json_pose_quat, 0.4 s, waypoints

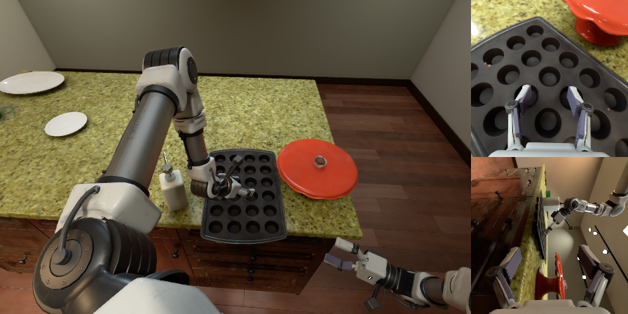R 499 64 62, -29 96 0, 0 0 100, 96. L 503 404 38, 72 -1 -70, -1 -100 0, 65. Camera 114 58 738, 49 48 -73, 70 -71 0
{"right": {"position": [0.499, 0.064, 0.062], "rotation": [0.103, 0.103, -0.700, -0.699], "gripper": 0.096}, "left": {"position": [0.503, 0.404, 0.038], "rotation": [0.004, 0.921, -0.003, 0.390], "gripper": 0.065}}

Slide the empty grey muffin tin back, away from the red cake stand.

{"left": {"position": [0.507, 0.408, 0.022], "rotation": [0.003, 0.924, -0.008, 0.382], "gripper": 0.057}}
